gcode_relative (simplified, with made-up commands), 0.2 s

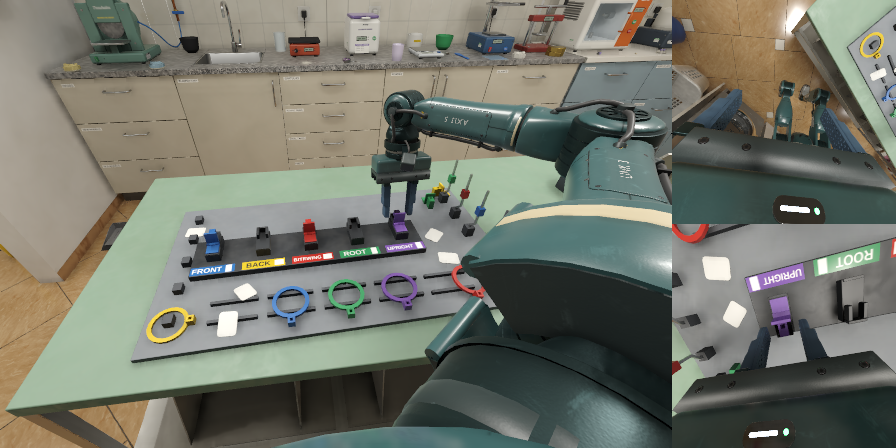R 377 -509 70, -17 11 -98, 55 84 0, 41. L 362 206 285, 0 0 -100, 0 -100 0, 110. Base. Head -43 40. Camera 91 -58 463, 56 -52 -64, -68 -73 0

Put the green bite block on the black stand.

T1 G91 G1 X-0.1 Y0.0 Z4.9
